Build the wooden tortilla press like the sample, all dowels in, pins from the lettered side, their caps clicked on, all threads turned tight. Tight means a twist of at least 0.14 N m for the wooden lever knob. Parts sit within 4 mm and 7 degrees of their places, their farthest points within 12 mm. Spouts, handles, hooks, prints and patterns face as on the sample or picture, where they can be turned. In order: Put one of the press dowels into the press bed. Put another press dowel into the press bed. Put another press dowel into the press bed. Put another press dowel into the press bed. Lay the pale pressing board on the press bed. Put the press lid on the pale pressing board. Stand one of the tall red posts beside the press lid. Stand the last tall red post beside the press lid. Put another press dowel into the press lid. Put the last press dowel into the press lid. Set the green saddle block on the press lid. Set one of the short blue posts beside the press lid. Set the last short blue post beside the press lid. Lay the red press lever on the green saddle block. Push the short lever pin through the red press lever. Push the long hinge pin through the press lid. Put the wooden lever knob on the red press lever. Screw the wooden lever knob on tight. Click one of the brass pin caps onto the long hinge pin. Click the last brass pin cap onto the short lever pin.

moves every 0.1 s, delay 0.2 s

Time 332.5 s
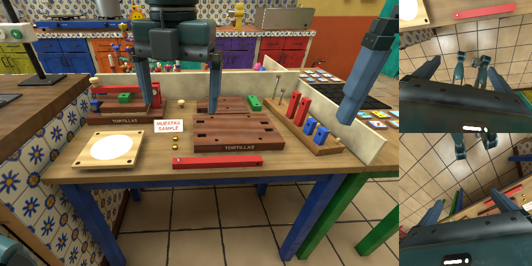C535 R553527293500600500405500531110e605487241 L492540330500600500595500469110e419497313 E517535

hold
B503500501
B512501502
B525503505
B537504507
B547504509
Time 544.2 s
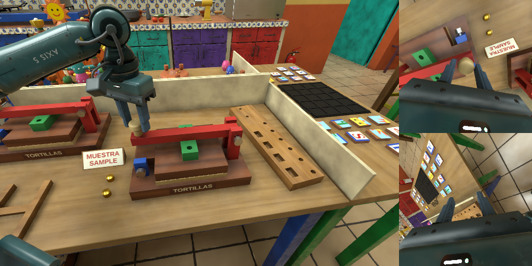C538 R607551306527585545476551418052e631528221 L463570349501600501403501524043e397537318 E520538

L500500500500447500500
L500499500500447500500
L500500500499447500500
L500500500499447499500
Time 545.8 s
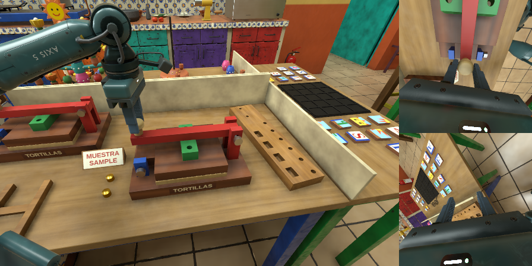C538 R607551306527585545476551418052e631527221 L463569349501600500497500400034e397535318 E520538

L500500500501542500500e499498499
L500500500500551500500
L500500500501553500500
L500500500501553500500
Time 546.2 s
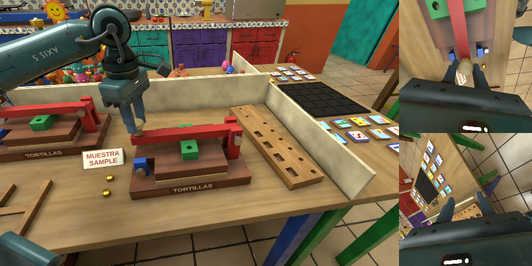C538 R607551306527585545476551418052e631528221 L463570349501600500456501410034e397535317 E520538

L500500500501552500500
L500500500500553500500
L500500500500554500500
L501500500501553500500e499499499
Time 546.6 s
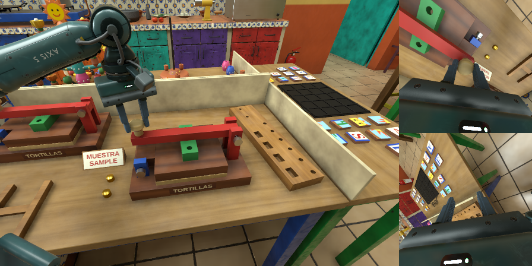C538 R607551306527585545476551418052e631528221 L463570349501600500405501469034e397537318 E520538

L501500500501553500500
L500500500500553500500
L500500500500553500500
L500500500500553500500
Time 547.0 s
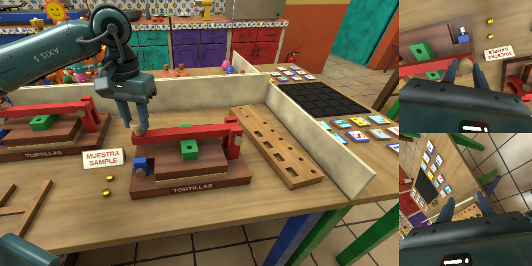C538 R607551306527585545476551418052e631527221 L463569349500600501412500548034e398536318 E520538

L500500500500554500500
L500500500500553500500e499498499
L500500500501552500500
L500500500501553500500
